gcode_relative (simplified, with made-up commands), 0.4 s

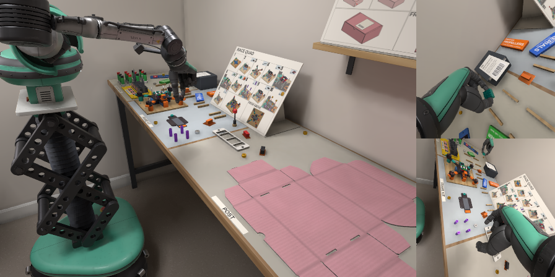R 377 -365 187, 2 0 -100, 65 76 1, 32, tips 15 14 124, 15 79 126, 6 43 74, -10 40 66, -22 39 60. L 658 298 119, 1 -1 -100, -92 40 -1, 11, tips 15 -27 124, 15 -62 126, 7 -45 63, -10 -43 56, -22 -42 51. Base. Camera 40 -1195 494, 42 78 -47, 88 -47 -1

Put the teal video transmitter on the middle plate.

T1 G91 G1 X0.0 Y0.0 Z0.0 A0.0 B0.0 C0.0 S32.4
T2 G91 G1 X0.0 Y0.0 Z0.0 A0.0 B0.0 C0.0 S0.0
M100 (base) -1.2 -0.5 0.1
